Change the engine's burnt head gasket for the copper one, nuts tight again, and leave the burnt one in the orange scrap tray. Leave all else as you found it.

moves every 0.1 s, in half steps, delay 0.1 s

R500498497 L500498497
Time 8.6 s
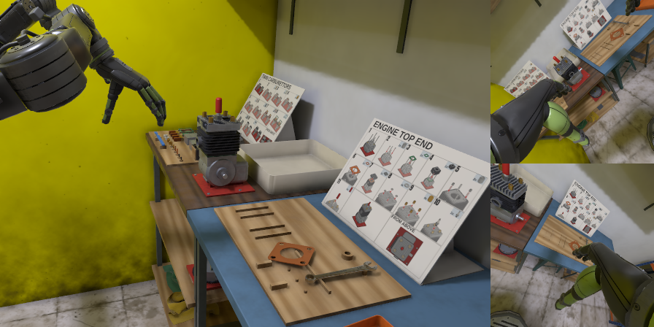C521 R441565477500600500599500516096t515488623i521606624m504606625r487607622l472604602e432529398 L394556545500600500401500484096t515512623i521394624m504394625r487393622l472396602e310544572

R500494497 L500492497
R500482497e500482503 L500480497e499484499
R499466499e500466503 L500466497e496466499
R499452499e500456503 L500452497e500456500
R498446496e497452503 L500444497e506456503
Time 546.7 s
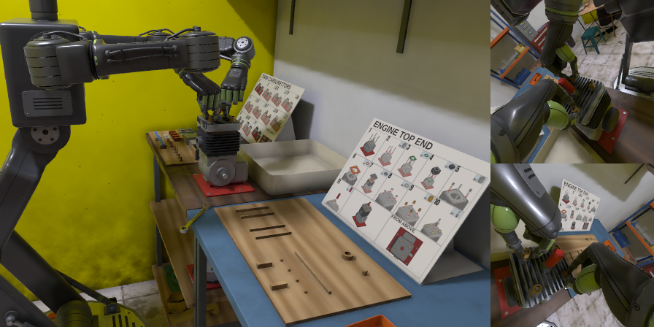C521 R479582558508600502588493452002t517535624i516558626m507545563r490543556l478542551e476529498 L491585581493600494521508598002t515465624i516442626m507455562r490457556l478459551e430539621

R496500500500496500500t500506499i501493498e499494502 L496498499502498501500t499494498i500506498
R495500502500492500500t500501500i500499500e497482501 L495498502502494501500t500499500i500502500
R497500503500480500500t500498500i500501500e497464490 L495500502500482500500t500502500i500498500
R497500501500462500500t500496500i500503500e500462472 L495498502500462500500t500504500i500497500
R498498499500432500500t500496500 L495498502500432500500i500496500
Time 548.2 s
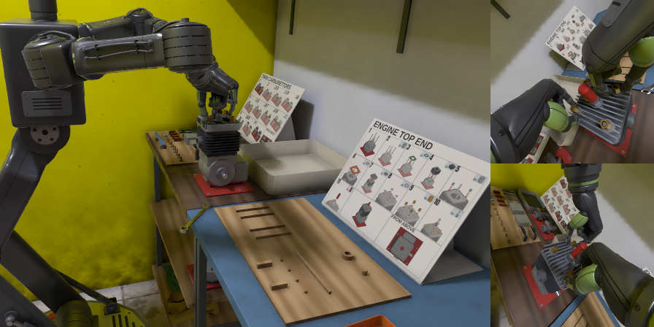C521 R478582559501599513547488588007t517533624i516563626m507545563r490543556l478542551e474523455 L490585581504600493403506523009t515470624i515436625m507456569r490461562l479461556e409524643

R500498500507442498500i500502500m500500501r500500501l500500501 L499496497500442500500m499500502r500499504l500500502e524540487
R502498501507446498500t499499500i499501500m500499505r500499502l501498503 L498496499501444498500m500500502r500500502
R502498501505450498500t499498500m500497506r500498506l500499503e505544493 L498498499501448498500m500500502l500500502
R498496499505460498500m500499506l501497504 L499498497500462500500m500500502r500500501
Ri500499500m500500505r500500504 L498498499500482500500m500500502
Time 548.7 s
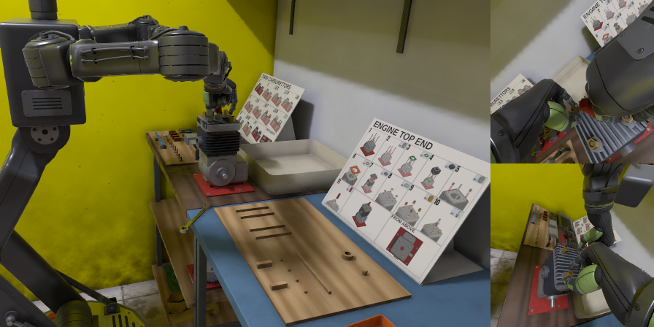C521 R479582559495598518502482598008t516531624i515564626m507543568r490541561l478540555e473529452 L490584581508600495403507476009t515470624i515436625m506456572r490460566l479461559e416528639

Rm500501504r500500502l501499503 Lm500500502
Rr500500502
Rm500500502r500499503 Lm500500501
Rm499500502r500500502l500500502
Rr500500502
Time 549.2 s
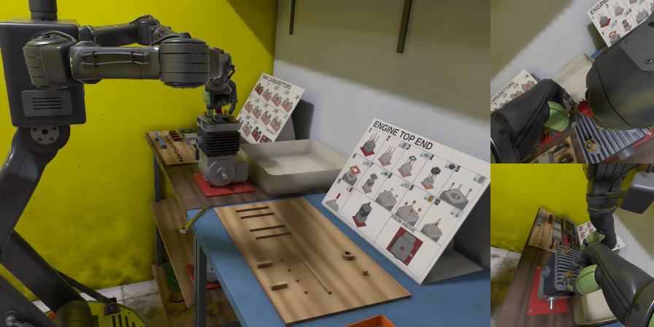C521 R479581559495598518500482598008t516531624i515564626m506543573r490540565l479539558e473530452 L490584581508600496404507474009t515470624i515436625m506456574r490460566l478461559e416528639

Rr500500501 L498500499
Rm500500501
hold
hold
Rt499503500i500494500 L496498499500494500500t500496500i501505500
L498498499500490500500
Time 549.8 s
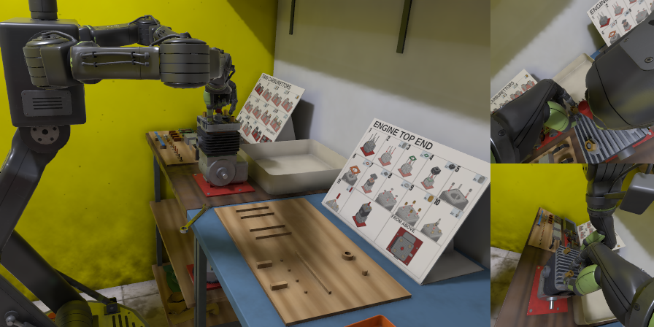C521 R479581559495598518500482598007t516531624i515563626m506543574r490540566l479539559e473530452 L490584581508600496404506472008t515469624i515437626m506456574r490460566l478461559e416528638

R498498499500502500500t500503501i501494500 L498498499t500496500i500505500
R498498499500506500500t500503500i500498499 L497498501500504500500t500496500i500501500
R496498499498520499500t500499500i501497499 L497498501500520500500t500496500
R496500500497536501500t500504498i501493498m500500499r500500499 L497498501500536500500t500498499i501505499
R496498500495546502500t501509497i502487496m500500497r500500497l501501498e500482506 L497498501500548500500t500494498i501510497m500500498r500500498l500500499
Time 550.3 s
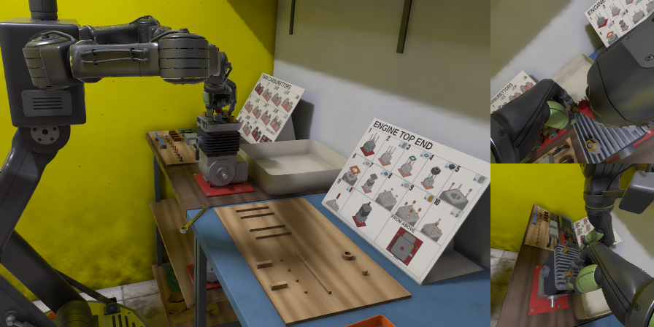C521 R479582559497598518515483597003t515533624i516559626m506544574r490540566l479539559e473526452 L490584581507600495402506484002t515465625i516439626m506456574r490460566l478461559e414529640

R496498500493554502500t501513496i502485495 L499498502500556500500t500489496i502515495m500500497r500500497l501500497e472496524
R496498500493556502500t502511497m500500497r500500497l501501497 L497498501500558500500t500489496m500500497e477486517
R496498499495558502500m500500497r500500497 L497498501500558500500t500488496i502514495m500500497r500500497l501499497
R496498499494562504500m500500497r500500497l500500498 L497498501498562499500m500500497r500500497
R496498499496564505500m500500497r500500497l500500498 L497498501498564499500m500500497l500500498
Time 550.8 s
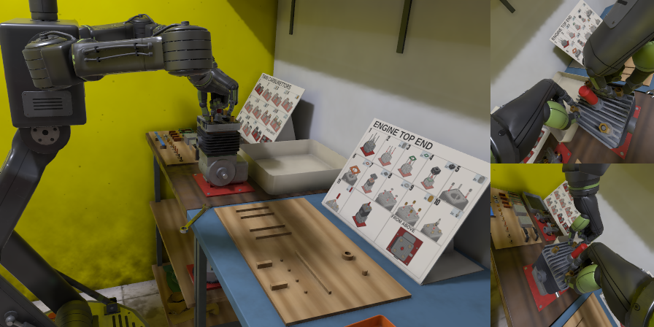C521 R479582559502599512563490577001t515535624i516558626m506544570r490540561l479540556e475525459 L490585581503600492408506538001t515464624i516441626m507456569r491460562l479460555e409529645

R496498499496564505500m500500497r500500497l500500498 L500496500499566497500m500500497r499500497l500500498
R496498499497568503500e509484574 L500496500500570500500e521556491
R496498499497574501500m500500497r500501497l500501498 L498498499500576500500m500500497r500499497l500499498
R494498498497580501500 L498498499498582499500
R494498498497590501500m500500497l500501498e501502603 L500498500500592500500
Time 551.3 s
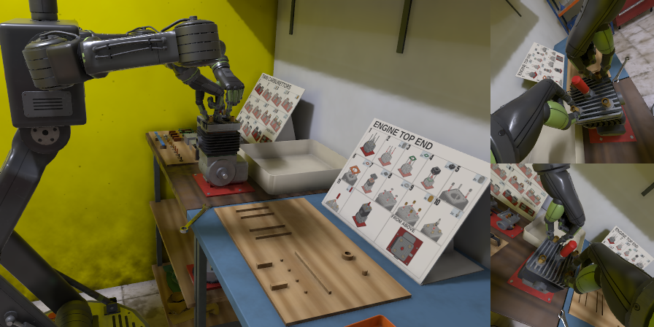C521 R479582559506600508597492521001t515535624i516558626m506544566r490541557l479541552e477523478 L490585582498600491452507588001t516464624i516441626m507456565r490459558l479459553e415540640

R494498500499598502500e490484609 L501498498500600500500m500499497r500499498l500499498
R494498500499590502500m500501498r499501499l500501499e479468599 L499496497498594499500
R492498499497576501500e475464578 L497496497500580500500
R492498499497548501500e482476549 L496496499502550501500r499499499
R494498498499518502500e491486520 L496496499502520501500
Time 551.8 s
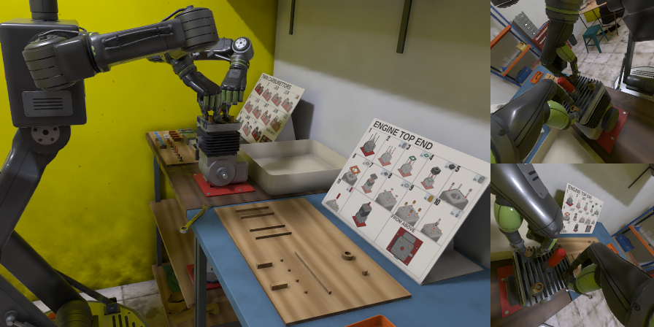C521 R479582559509600502587493451002t515535624i516558626m506545563r490542556l478542551e473516500 L491585581492600494525508597001t516464624i516441626m507455562r490458556l478458551e431541620

hold
hold
R494498500499498502500t500509497i502488496r500501500 L496498499500498500500t499491497i502512496r500499500
R492498497499494502500t500504499i501495499 L496498499500492500500t500496499i501505499
R492498497499480502500t500499500i500501500r500499500 L496496500500478500500t500501500i500499500r500501500
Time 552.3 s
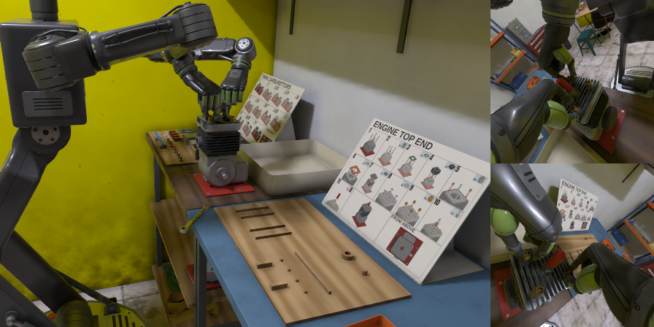C521 R479582559510600502587493451002t516535624i516558626m506545563r490543556l478542551e472515500 L490585581492600494524508597002t516464624i516441626m507455562r490457556l478458551e431541620

R494500498499460502500t500497500i500502500r500499500 L496496500502462501500t500503500i499497500r500501500
R497500497499432502500t500495500i499503499 L496498500502434501500t500504500i499497500
R497498497499410502500t500497500 L496498499500410500500e435502585
R497498497499406502500t500499500 L496498499498406499500
R497498497502412501500i500501500e504504401 L496498499500412500500i500499499e443466558
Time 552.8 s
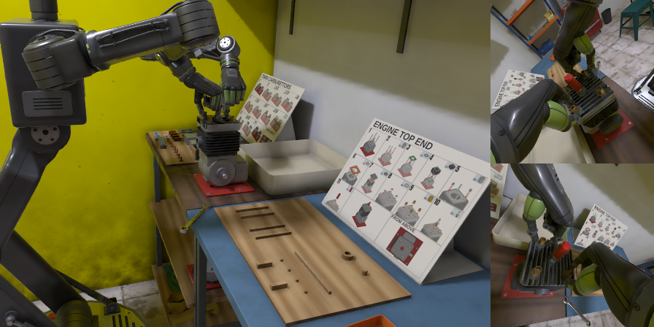C521 R479582559506600506599493514008t516531624i515563626m506545563r490542556l478542551e475514483 L490585582497600492460506592008t515468624i515437626m507455562r490458556l478458551e416541639

R499498497502418501500 L496498499500418500500m500500501
R501498498503426499500 L495498496500426500500m500500502r500500502l500501501
R501498498503432497500i500501500m500500501r500500501l500500501 L495498496498432499500m500501505r500500503l500501503
R499498497504436495500m500498504r500500503l500498504e491506437 L494498498498436499500t500501500r500500503l500501503
R499500497505440498500m500499504r500499504l500499503 L496498499499440502500i500501500m500500503r500500503e500498500
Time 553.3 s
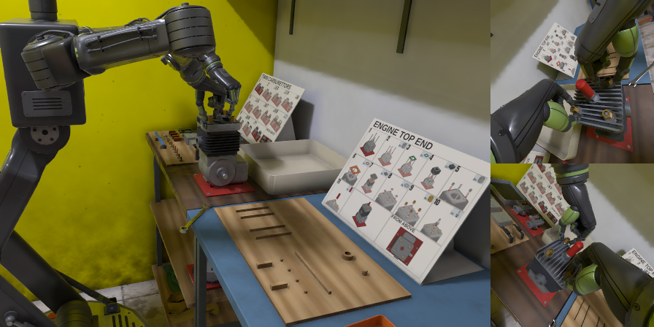C521 R478582559503599511566490574008t516531624i515564626m506545564r490542558l478541552e474516462 L490585581503600492411507546008t515468624i515436625m507456567r490458559l478459553e408529645

R499500497507444498500t499499500i500499500m500499507r500499507l501498505 L497498497499442502500m500500502l500500502e511524493
R501500498507446498500i500499500m500500505l500500503e489486477 L499500497500444500500m500500502r500500502l500500503e514536490
R499498497505446498500m500500503r500500504l500500503 L499498497500446500500r500500502e522540487
R502494501506452496500m500500502r500500502l500500502 L498498499500450500500m499500502r500500502
R502498501505456498500m500500502r500500502e507538488 L498498499500456500500m499500502r500500502l501500502
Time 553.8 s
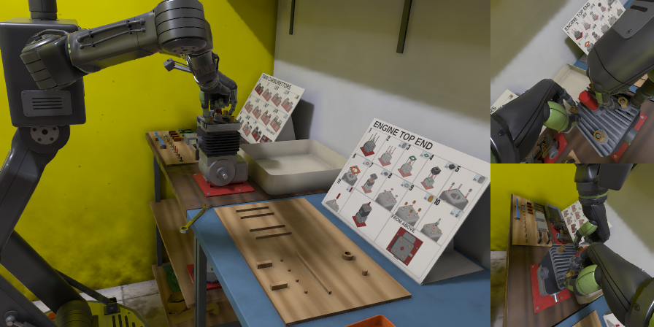C521 R479582559498599516522485596008t515530624i515564626m507543571r490540565l478540558e471513456 L490585581506600494400506496008t515469624i515436625m507456569r490458562l478460556e412537643

R500498500504458500500m500500502l501500501e513574483 L498496499502458501500m500500502r500500502
R496498499504470500500m500500502l501500501 L499498497502472501500m500500502r500500502
Rm500500502 L498498499501488498500m500500502l500501501
Rl500499501 Lm500500502r500501501
L495498502500500500500m500500502r500501501
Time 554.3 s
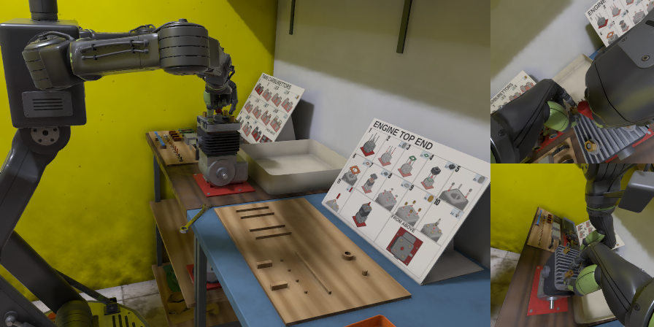C521 R479582559495598518501482598008t515530624i515564626m507543574r490540566l479539559e473523453 L490584581508600496403507475008t515469624i515437625m506456572r490459565l478460559e416536639

Lm500500502r500501501l501500501
R498498499 Ll501500501
Lr500500501
R499498497
L498498499
hold
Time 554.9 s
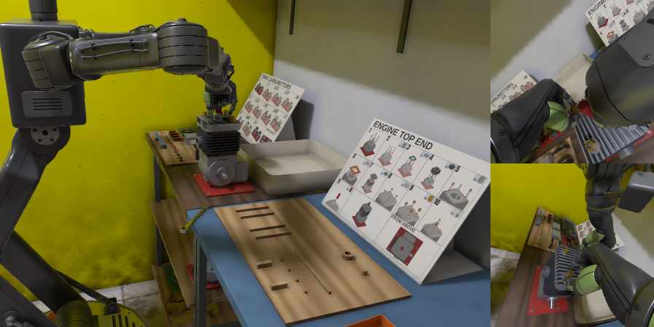C521 R479582558495598518501482598008t515530624i515563626m507543574r490540566l478539560e473523453 L490584581508600496403506475008t515469624i515437625m506456574r490460566l479461560e416536639

hold
R498498499500488500500t500504500i500494500 L497498501500488500500t500497500i501504500
R500498500500478500500 L497498501500476500500
Rt500504500i501494499 Lt500497500i500504500
R498498499500500500500t500504500i500498499 L499500497500498500500t500497500
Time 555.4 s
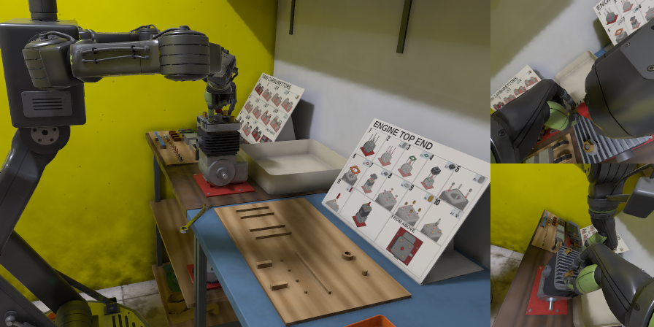C521 R479582559493598518492482598003t515534624i516560626m507543574r490540566l478539560e474527453 L490584581508600496406506465004t515467624i516440625m506456574r490459566l479461560e418537638

R494498500500516500500t500501500 L496498499500516500500t500497500i500499500
R494498500500530500500t500503499i501493498m500500499r500500499l501500499 L496498500500530500500t500498499i500503499
R496498500498536499500t501507497i502488496m500500497r500500497l501501498e490432511 L497498501500538500500t500494498i501509497m500500498r500500498l500500498
R496498500496538500500t502511496i503484495l501501497 L499498502500540500500t501490497i502514496m500500497r500500497
R496498499495540502500i502486495m500500497r500500497e487428529 L497496501500538500500m500500497l501500497
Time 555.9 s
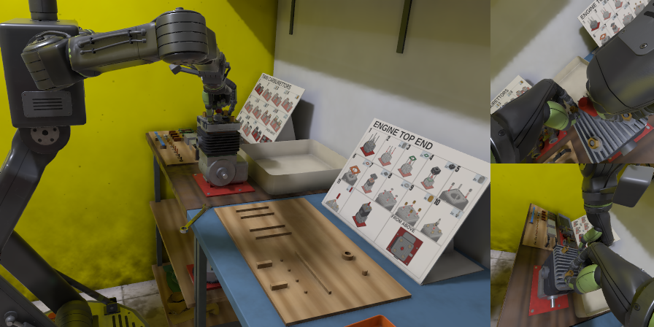C521 R479582559498598517517483597001t515535624i516558625m507544572r490540564l479540558e471514455 L490585581507600495401506492001t516465624i516441625m506456572r490459564l479461558e413537642

R494498498495540502500m500500497r500500497l501500498 L497496501498538499500t500490497i502512496m500500497r500500497
R494498498495542502500t502511497m500500497r500500497l500500498e502490511 L498498499498542499500m500500497r500500497l501499498e482498515
R494498498495554502500m500500497r500500497l500500498 L498498499501554498500m500500497l500500498e484488513
R496498499492566504500m500500497r500500497l500500498 L497496501501566498500m500500497r500500497l500500498
R496498499494572504500 L497498501500570500500
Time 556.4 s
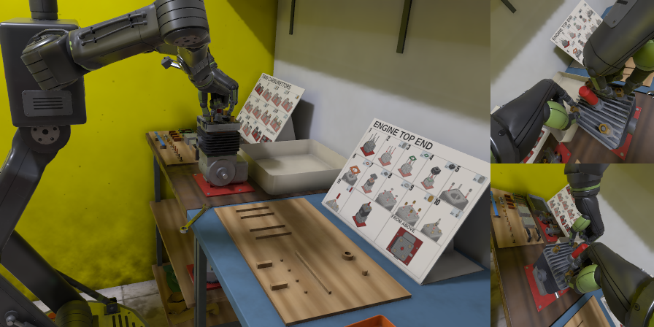C521 R479582559502599512560489579001t515536624i516559626m507544568r490540560l479540554e472510461 L490585581504600492408506538001t516465624i516441625m507456568r490460560l479460555e409536645

R496498499496572505500t502510497m500500497r500501497l500501498 L497498501498570499500m500500497r500499497l500499498
R496498499497572503500e505488572 L498498499498570499500e519522483
R494498498497576503500m500500497l500501498 L500498500500576500500
R494498498497584501500 L500496500500584500500m500500497r499499498l500499498
R494498500499588502500m500501498r500501499l500501499e495496600 L500498500500590500500e562516442
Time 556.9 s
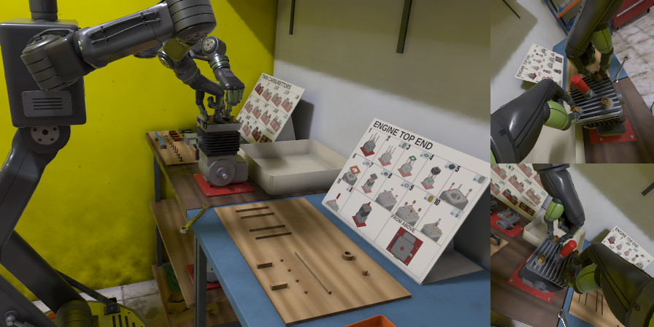C521 R479582558506600507598493520001t516535624i516558625m507544564r490541557l478541552e473508481 L490585582498600491454507589001t516464624i516441625m507456565r490459557l479459552e415542640

R494498500499592502500 L501498498500594500500
R494498498499588502500 L499496497500588500500i502513496m500499499r500498499
R494498498497574501500t501511496i502487496r499501499e490516569 L499496497500574500500
R494498500497550501500 L497496497500550500500
R494498500500522500500 L496496499502524501500
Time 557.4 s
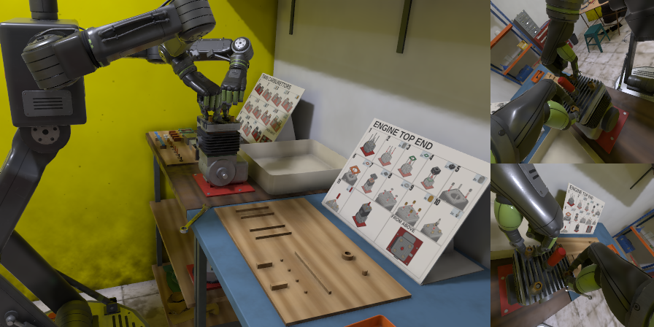C521 R479582559509600501587493451002t516535624i516558626m507545563r490542556l478542551e471510501 L490585581492599493523508597002t516464624i516441626m507455562r490457556l478458551e430542620

R494498498
hold
R496498499499500502500
hold
hold
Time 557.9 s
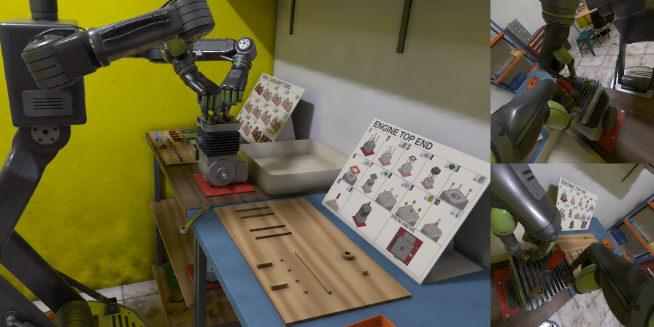C521 R479582559509600501586493449002t516535624i516558626m507545563r490543556l478542551e470511502 L490585581492600494527508596002t516464624i516441626m507455562r490457556l478458551e431541619

R494498498500496500500t500506498i501493498 L496496499500496500500t499495499i501507498
R494498498500492500500t500501500i500501500 L496496499500492500500t501500500i500501500
R496498499499478502500t500498500i500502500 L496498500502480501500t500502500i500498500
R497498497499460502500t500496500i500503500 L496498500502462501500t500503500i500496500e473504543
R497498497502434501500 L496498500502434501500
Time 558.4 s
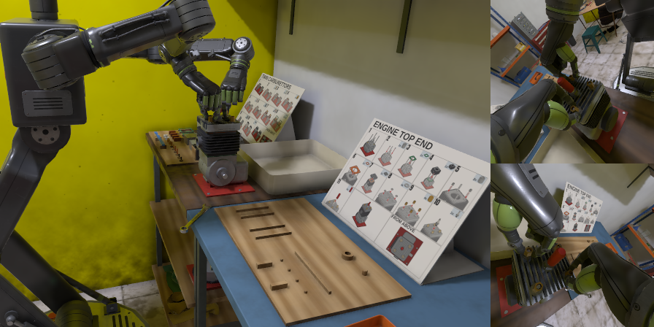C521 R479582558508600502593493464005t516533624i516561626m507545563r490543556l478542551e471509498 L490585582493600494510507599005t516466624i516439626m507455562r490457556l478458551e428542625

R499498497502410501500t500498500e511490412 L496498500500410500500t500501500e432502586
R499498497500406500500 L494498498500406500500t500501500m500501504r500502503l500500502
R497498497500412500500t500501500 L494498498500412500500m500501505l500500503e442470560
R499498497502418501500 L497498497500418500500r500502503
R501498496503424499500e498512418 L497498497500424500500t499501500m500501505r500502503
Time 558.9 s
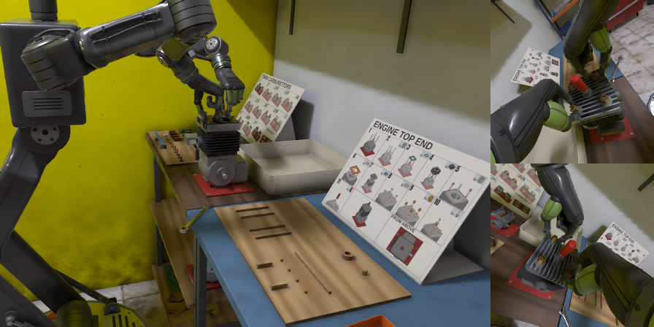C521 R478582559504600508589493544007t516532624i516562626m507545563r490543556l478542551e473510474 L490585582500600492434506575007t516468624i516436626m507456567r490459559l478459554e411537643

R501498496503430497500 L497498497500430500500m500501503r500500502l500500502
R499498497506434496500 L494498498498434499500m500501503r500500502e492480505
R499500497506442496500 L494498498498440499500t500501500m499500502r500500502l501502503e497510503
R499500497505448498500 L497498497500446500500r500500502l501502503e508524495
R499500497505450498500e489482483 L498498499500450500500m500499502r500500502e515534488
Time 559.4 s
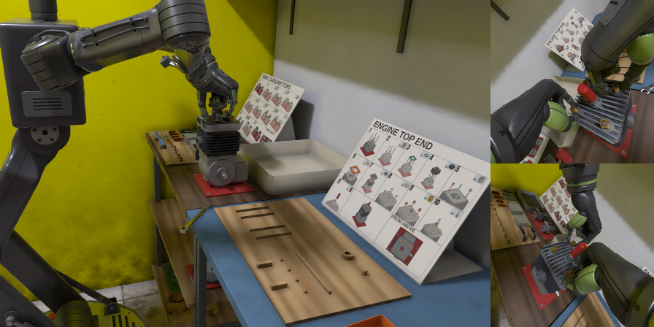C521 R478582558501599513549488586007t516532624i516563626m507545563r490543556l478542551e471512459 L490585581505600493404506526008t515469624i516436626m506457571r490460562l479460557e409534645

R498498499505450498500i499500499 L499498497500452500500r500500502e520536486
R500496500505456498500 L498498499500456500500m500500501
R502496501505464498500e505520491 L498500499500460500500m500500501r500500502l500500501
R500496500505466498500i500501500m500500501r500500501 L498498499500464500500m500500501e522504480
R499500497504466500500t500499500m500500502r500498502l500499501 L499498497502468501500m500500501
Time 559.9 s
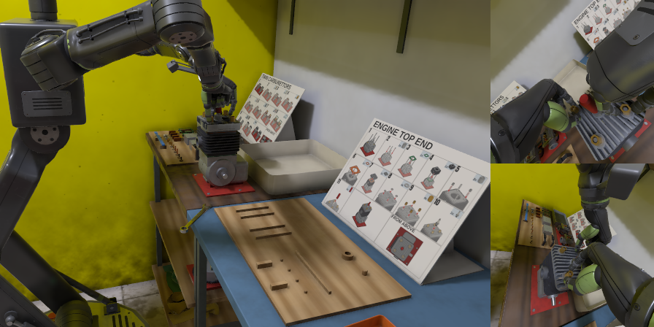C521 R479582559497598518512483598007t516532624i515563625m507545563r490543556l478542551e471512456 L490585581507600494401507486008t515469624i516436626m507456573r490460565l478461559e414539641

R499498497502474501500r500498502e513566483 L499498497502476501500m500500501
R496498499m500497504r501497503l501497503
Rt499499500m500497505r500500505l501499505
Rm499500508r500500504 Lr500500501
Rm499501506r500500503l500500503
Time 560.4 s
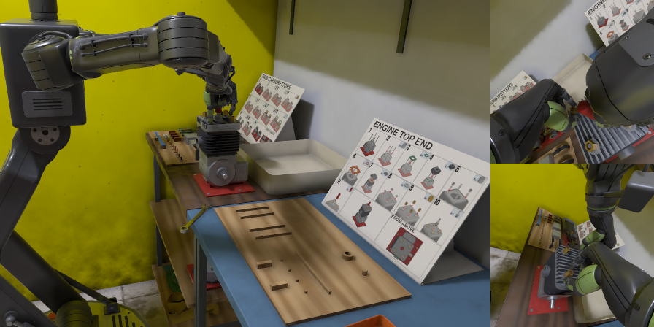C521 R479582558495598518501482598007t515531624i515564625m507542569r490540562l478540556e472520454 L490584581508600496403506476008t515469624i516436626m507456574r490460566l478461559e416539639

Rr500500502
R498498499500498500500t500504500i500495500m500501503r500500504l501499503 L498498499500496500500t500496501i500507500
R498498499500492500500 L498500499500482500500
R498498499501488498500i500495500 L498498499500472500500t500496500i501507499
R498498499t500503500i501496500 L496498499t500494499i501502499m500500501
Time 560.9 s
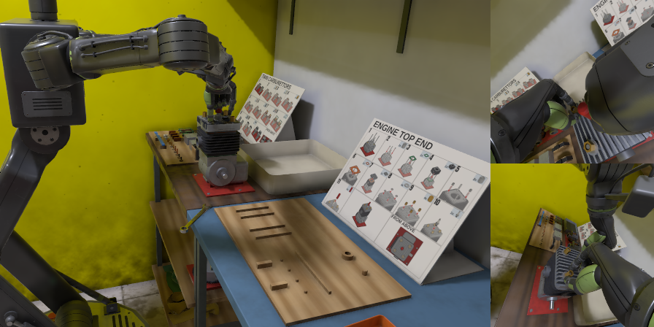C521 R479582559494598518496482598003t515534624i515560626m506544575r490540566l479539560e473523454 L490584581508600497407506464003t515466625i516441626m507456574r490460566l478461559e418539637

R498498499500502500500i500499500 L496500499500500500500t500497499i501505499
R496498500500518500500t500502499i501495498m500500499 L496498500500518500500t501492498i501510498m500500499r500500499
R496498500500530500500t500506498i501490496m500500497r500500498l500501498 L497498501500532500500t501489496i502515495m500500497r500500497l501500497
R496498500497534501500t501511496i502485495r500500497l501500497e485418524 L497498501500536500500t502487496i503517494
R496498500496536500500i502487496m500500497l501500497e486424533 L497498501498536499500t501487496m500500497r500500497
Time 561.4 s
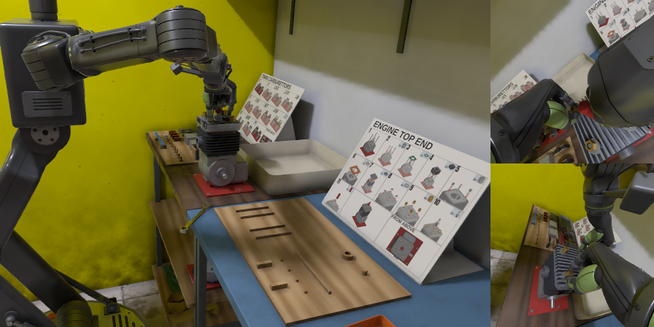C521 R479582559497598518514483598001t515535624i516558625m506544572r490540564l479539558e471512456 L490585581507600496402506481001t515465624i516442626m507456572r490460564l479460557e415539640

R494498498496536500500m500500497r500500497l501500497e494468517 L496498500498536499500m500500497r500500497l500500498
R494498498495536502500m500500497r500500497e506512502 L496498499501538498500m500500497r500500497l500500498
R496498499497538503500m500500497l500500498 L499498497501538498500m500500497r500500497l500499498
R496498499495548502500t503510497m500500497r500500497l500500498 L498498499500550500500e483492513
R496498499492562504500 L498498499500566500500m500500497r500499497l500499498
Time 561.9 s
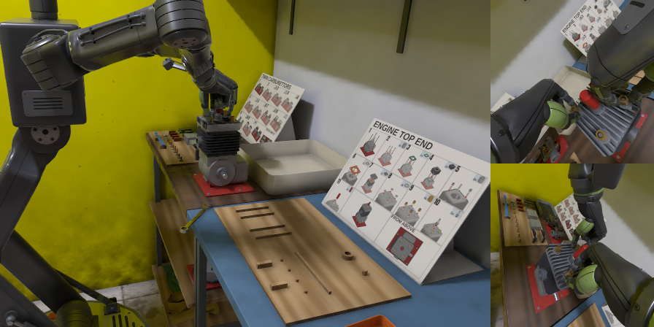C521 R479582559501599514549488587001t514536623i516559626m506544568r490540560l479539554e471511459 L490585581505600493402506520000t515465624i517442626m507456568r490460560l479460554e410539645

R496498500494572504500i502487495m500500497r500501497l500501498 L497498501498572499500
R496498500496572505500e511492564 L498498499498572499500m500500497r500499498l500499498
R494498498497570503500 L498498499500572500500
R494498498497574503500m500500497r500501499l500501499 L498498499500576500500t502487496m500499498r499499498l500499499e531518473
R494498498499582502500 L498498499500582500500
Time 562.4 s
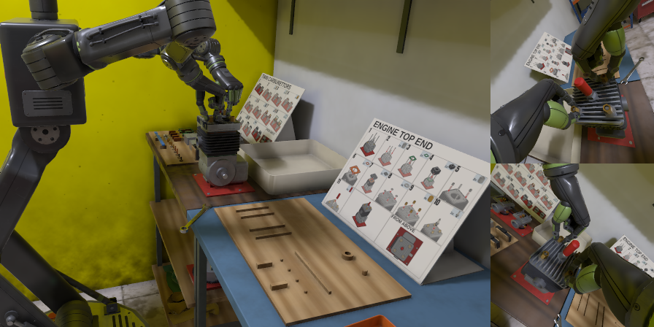C521 R479582559504600508592493537001t515535624i516558625m506545565r490541558l479540552e474510475 L490585582499600491437506578001t515464624i517442626m507456564r490459557l478458552e412542643

R494498498497586501500e494494598 L498498499501588498500
R494498500497590501500i502488496r499501499l500501499 L498498499499594497500
R494498500498588499500 L498498499498592499500e575490411
R494498500500576500500e489512571 L499498497500578500500
R494498498499554502500 L497498497503556499500
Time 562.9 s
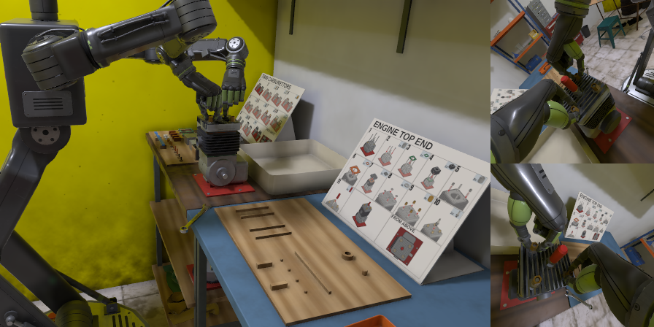C521 R479582559509600503591493460001t516535624i516558625m507545563r490542556l478542551e471510499 L491585581492599493514508599001t516464624i517442626m507455563r490458556l478458551e429542623

R494498498499526502500 L496498499501528498500
hold
hold
R496498499500498500500t500509497i501490496r500501499 L496498500502498501500t501489496i501513495m500500499r500499500
R496498499500492500500t500504499i501496499 L496498500502494501500t500496499i500506498
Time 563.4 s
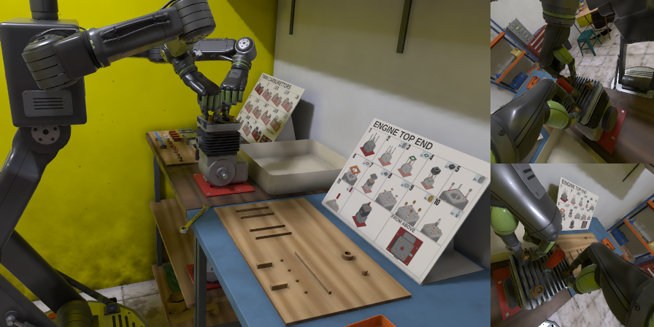C521 R479582558509600501586493449001t516535624i516558625m507545563r490542556l478542551e471511502 L490585581492600494526508596001t516464624i517442626m507455563r490458556l478458551e431541619

R496498499500478500500t500499500i500501500r500499500 L496498500500480500500t500501500i500499500m500500501r500501500
R496498499499462502500t500497500i500503500r500499501 L496498500500462500500t501503500i501497500m500500501r500501500
R497498497499434502500t500497500 L497498501500434500500t501505500i500496500
R499498497502410501500e512490411 L496498500500410500500t501506500i499495499m500500502r500500503l501502502
R499498497502404501500 L494498498500404500500t500506500m500501507r500501504l500501503
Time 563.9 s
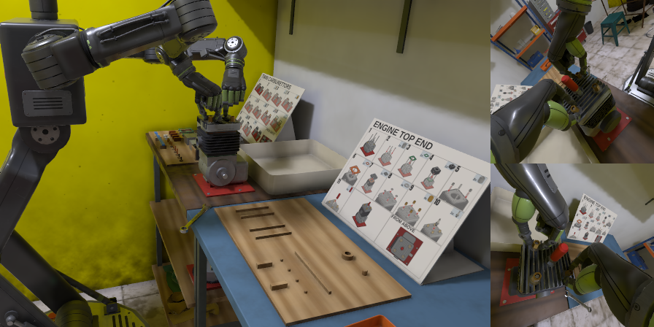C521 R479582558507600505600494496006t516532624i516562625m507545563r490542557l478542551e473509489 L490585582495600492477506597008t516468624i516437626m507455564r490459557l478458552e420544634

R497496497500410500500 L494498498500408500500t500505500i499499499m500500505r500499505l501502505e439472563
R500496496501416498500 L496498499500416500500m500500502r500501505l500501504
R501498496503424497500e499512416 L497498497500424500500t500501500i500502500m500501504r500501504
R501500498505430498500 L497500497498430499500r500501503l500500502
R499498497505434498500 L495500496498434499500t500499500i500501500r500500502e494486504
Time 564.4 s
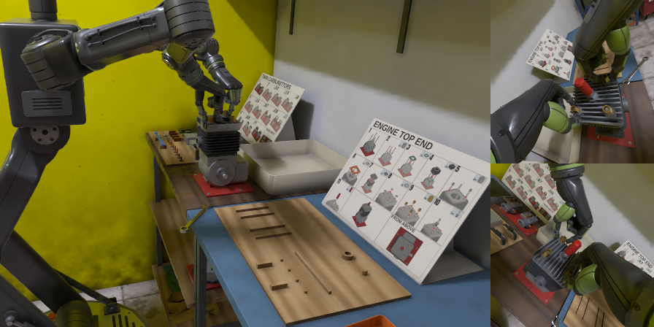C521 R478582559503599510573491567007t516532624i516562625m507544563r490542557l478542551e473511465 L490585582502600492416506554011t515473624i516436626m507457572r490460564l478460557e409534645

R499500497505442498500 L495500496500442500500t500497500m499500502r500500502l501500502e503514499
R499498497505448498500e490496471 L496500499500448500500e509528493
R498498499505452498500e488478487 L498498499500450500500t500497501e515534488
R498498499507452498500 L499498497500450500500e522538480
R501498498507456498500e494486498 L499498497500454500500
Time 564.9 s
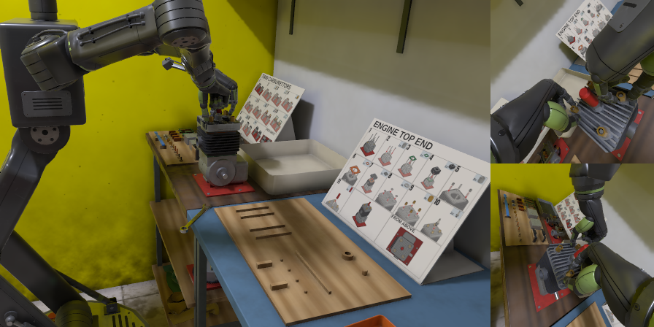C521 R478582558498599515531486594007t516532624i516562625m507544563r490542557l478542551e470508458 L490584581506600493400506507008t515469625i516436625m506457574r490460566l479460559e411541644

R503498499505462498500i500501500m500500501l500500501e505526487 L498500499500462500500
R500498500503466497500t499500500m500500502r500500502l500499502 L498500499502466501500
R497496501503466499500t499499500m500500504r500498503l500499503e518580481 L499500497502466501500t501501499
R498498499503476499500m500497505r500499505l501498505 L499500497500478500500
Rm500499507l501499503 L498500499500492500500
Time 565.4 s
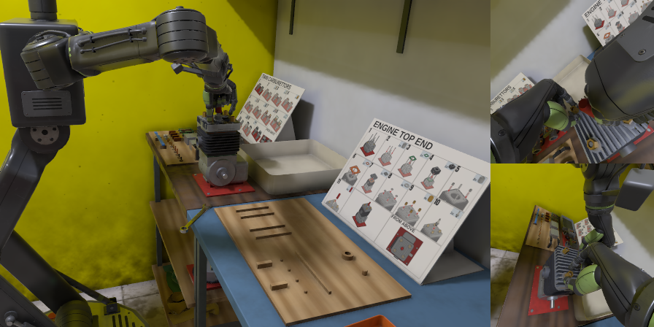C521 R479582559495598518502482598007t516531624i516563625m507543567r490540560l478540554e473521454 L490585581508600495403506476007t515469624i516436625m506457574r490460566l479460559e416541639

Rm500501505r500500503l500500503 Lt501501500
Rm500501504r500500502l500500502
Ri499500500r500500502
Rt499499501m500500502r500500502l501500502 L498498499
R498498499500498500500t499503501i500495500m500500502r500500503l501499502 L498498499500498500500t499497500i500505500
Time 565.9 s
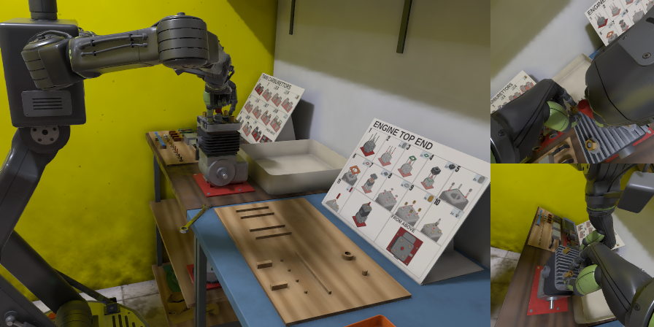C521 R479582559495598518501482598008t515531624i515564626m507543573r490540564l478540558e473521454 L490585581508600496403506476008t516469624i516436625m506457574r490460566l479460559e416541639

R498498499500494500500r500500502 L498498499500494500500
R498498499500492500500t500506500i501494500 L498498499500494500500t499496500i500505500
Rt500506500 Lt500497501i500501500
R496498499500508500500t500502499 L497498501500506500500t500497501
R496500500498526499500t500507497i501492497m500500499r500500499l500500499 L497498501500524500500t500499500i500504499
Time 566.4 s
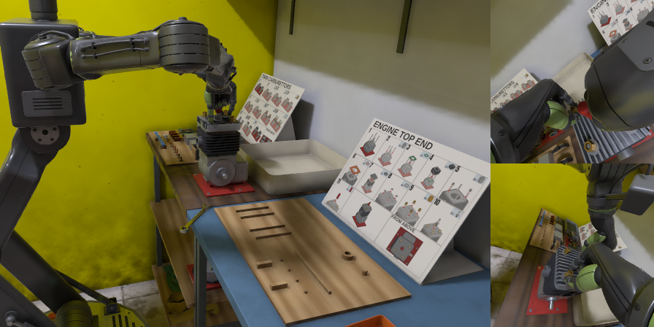C521 R479582558495598518500482598002t515535625i516560626m507543574r490540566l479539560e473522453 L490585581507600496404506474003t515466625i516440626m506457574r490460566l479460559e416541639

R496500500497538501500t501511496i502487495m500500497r500500497l500500497 L497500501500538500500t500495497i501510497m500500499r500500499l500500499
R496498500497540501500t501513496i502485495l501500497e489440519 L497500503501540498500t501490496i502514496m500500497r500500497l500500497
R496498500496538500500t502513496i502486495m500500497r500500497 L497498501501540498500t501489496i503515495
R494498500495540502500m500500497r500500497l501501497e500486513 L498498499500540500500m500500497r500500497e482490515
R496498499495540502500t503512496m500500497 L498498499498538499500i502513495m500500497r500500497l501499498
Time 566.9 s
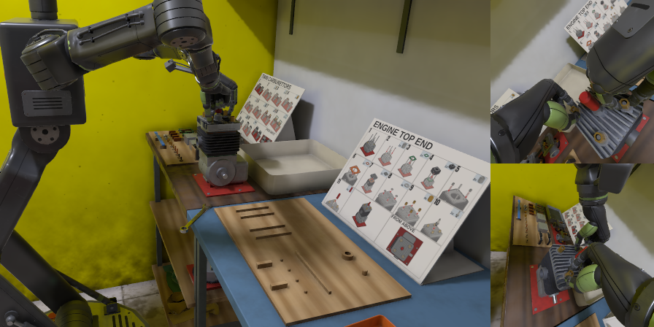C521 R479582559499599515535486593000t514536624i516559626m507544570r490540562l479539556e471510457 L490585581506600494401506511001t516465624i517442626m506457571r490460563l479460556e411541644

R496498499495540502500i502487495m500500497r500500497l500500498 L498498499498538499500m500500497l501499498
R496498499495550502500m500500497r500501497l500500498 L496498500500548500500m500500497r500500497l501499498
R496498500496564505500 L497498501500564500500m500500497r500499497l500500498
R496498500494574504500m500500497r500501498l500501498e511492564 L497498501500574500500
R496498500494580504500 L497498501500578500500m500500497r500499497l500500498
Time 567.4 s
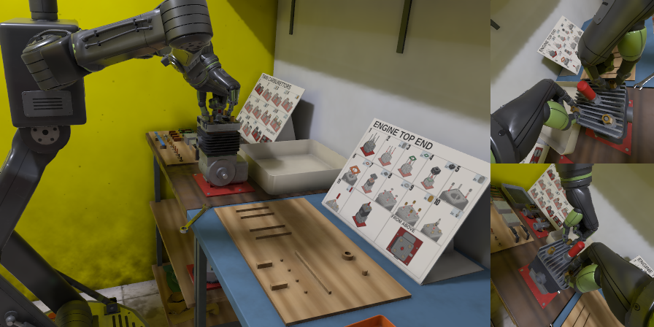C521 R479582559503599510577492563000t515536624i516559625m507544566r490541558l479540553e473511467 L490585581502600492420506559001t516465624i516442625m506456566r490459559l479459553e409542645

R496498500497582503500m500500497r500501498e504484589 L499498502500580500500e534512470
R496498499499584502500 L500498500498584499500
R496498499500594500500m500501498l500501499e494496604 L500498500500596500500t499490496m500499498r500499499l500499499
R496498500500604500500r499501499 L498498499500604500500
R496496500498594499500e487510593 L499498497500594500500
